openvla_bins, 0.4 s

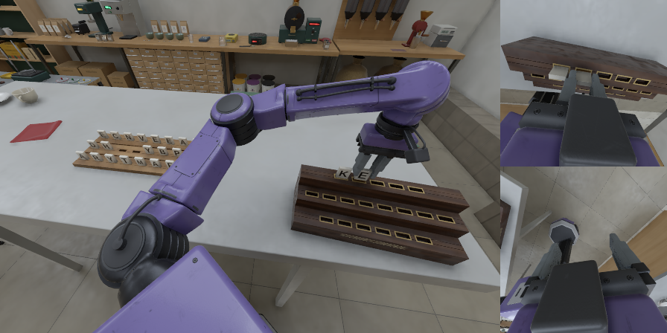R 636 248 -3, 0 69 72, 58 59 -57, 94. L 295 10 479, 0 69 72, 97 17 -16, 29. Base. Head 45 46. Camera 1556, 0 -69 -72

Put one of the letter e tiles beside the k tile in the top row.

128 128 128 128 128 128 255 128 131 131 128 128 128 37 128 128 128 128 128
